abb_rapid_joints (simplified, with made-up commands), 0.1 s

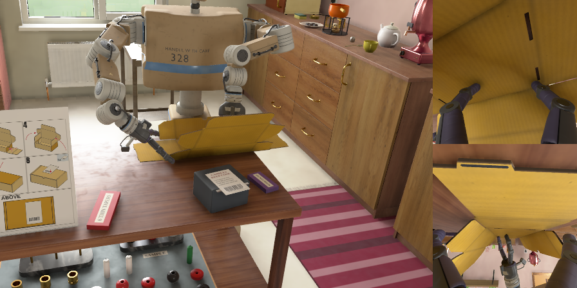R joints 91 19 -120 39 -30 68 -44, 528 -142 819, -12 78 -62, -99 -15 0, 126, tips 0 -102 126, 0 102 129. L joints 104 4 -106 78 -69 -2 64, 501 75 819, 29 -7 -95, 19 98 -1, 93, tips 0 56 147, 0 -53 147. Torso joints 391. Base. Camera 1841 -256 1497, -88 19 -44, 18 98 6
T_ROB_R: MoveAbsJ [91.1,19.0,-120.0,39.3,-30.3,68.3,-44.4], v10, fine, tool0;
T_ROB_R: g_MoveTo 126.1;
T_ROB_R: Set_thumb [0.0,-101.7,126.2];
T_ROB_R: Set_index [0.0,102.4,128.7];
T_ROB_L: MoveAbsJ [104.0,3.8,-106.1,78.3,-68.8,-2.1,64.3], v10, fine, tool0;
T_ROB_L: g_MoveTo 92.5;
T_ROB_L: Set_thumb [0.0,56.4,146.6];
T_ROB_L: Set_index [0.0,-52.7,147.1];
Set_torso [391.1];
Set_base [0.0,0.0,0.0];

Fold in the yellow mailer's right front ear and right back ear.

T_ROB_R: MoveAbsJ [92.2,22.5,-118.1,45.6,-32.2,64.7,-45.4], v300, fine, tool0;
T_ROB_R: Set_thumb [0.0,-89.7,136.2];
T_ROB_R: Set_index [0.0,89.4,136.7];
T_ROB_L: MoveAbsJ [103.5,3.5,-106.5,77.9,-68.5,-2.3,64.1], v30, fine, tool0;
T_ROB_L: g_MoveTo 97.8;
T_ROB_L: Set_thumb [0.0,57.8,146.5];
T_ROB_L: Set_index [0.0,-56.9,147.0];
Set_base [0.1,-0.1,0.0];
